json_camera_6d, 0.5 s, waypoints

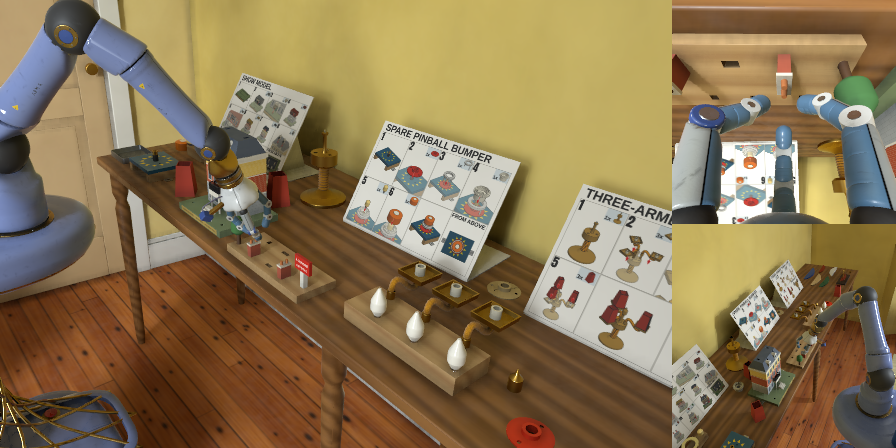R -188 11 1345, 27 71 65, -20 -62 76, 31, tips 0 -24 147, 20 12 147, -21 12 147. Base. Camera 701, 4 -90 -44
{"arm": {"position": [-0.188, 0.011, 1.345], "rotation": [-0.940, 0.341, 0.024, -0.204, -0.617, 0.760], "gripper": 0.031, "thumb": [0.000, -0.024, 0.147], "index": [0.020, 0.012, 0.147], "middle": [-0.021, 0.012, 0.147]}, "base": [0.000, 0.000, 0.000]}

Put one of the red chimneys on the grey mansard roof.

{"arm": {"position": [-0.191, 0.041, 1.360], "rotation": [-0.935, 0.354, 0.038, -0.201, -0.615, 0.763], "gripper": 0.031, "thumb": [0.000, -0.022, 0.147], "index": [0.019, 0.011, 0.147], "middle": [-0.019, 0.011, 0.147]}, "base": [0.000, 0.000, 0.000]}
